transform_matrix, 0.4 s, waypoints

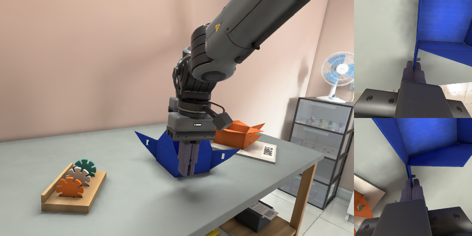R 198 -72 50, -1 1 -100, 78 63 0, 5. L 136 161 51, 0 1 -100, -80 -60 0, 5. Base. Camera 69 624 270, 21 -95 -23, -97 -24 11
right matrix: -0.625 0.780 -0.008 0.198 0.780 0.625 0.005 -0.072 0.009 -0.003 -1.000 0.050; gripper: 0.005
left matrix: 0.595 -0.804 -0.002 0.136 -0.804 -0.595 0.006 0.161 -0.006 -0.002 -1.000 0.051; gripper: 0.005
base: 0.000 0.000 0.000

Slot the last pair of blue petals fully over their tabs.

right matrix: -0.464 0.886 -0.004 0.189 0.886 0.464 0.004 -0.078 0.005 -0.001 -1.000 0.047; gripper: 0.000
left matrix: 0.439 -0.898 0.000 0.144 -0.898 -0.439 0.005 0.165 -0.005 -0.002 -1.000 0.048; gripper: 0.000
